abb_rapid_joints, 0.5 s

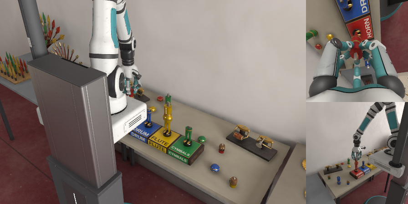R joints -29 11 137 0 31 -79, 369 171 212, 0 0 -100, -29 96 0, 31, tips 0 -26 146, 20 -7 146, 12 17 146, -14 20 146, -22 -7 146. Torso joints 743. Base. Camera -527 -656 905, 68 51 -53, 60 -80 0
MoveAbsJ [-28.8,11.4,137.3,0.2,31.1,-78.5], vmax, fine, tool0;
g_MoveTo 31.5;
Set_thumb [0.0,-26.0,146.2];
Set_index [20.5,-6.6,146.3];
Set_middle [12.4,16.9,146.4];
Set_ring [-14.1,19.8,146.0];
Set_little [-22.0,-7.3,146.4];
Set_torso [743.4];
Set_base [0.0,0.0,0.0];

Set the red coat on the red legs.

MoveAbsJ [-28.8,13.2,137.3,0.3,29.2,-78.5], vmax, fine, tool0;
g_MoveTo 16.5;
Set_thumb [0.0,-12.9,140.4];
Set_index [3.5,-3.6,137.3];
Set_middle [0.5,2.7,136.4];
Set_ring [-5.1,4.8,138.0];
Set_little [-3.8,-1.6,136.9];
Set_base [0.1,0.0,0.0];
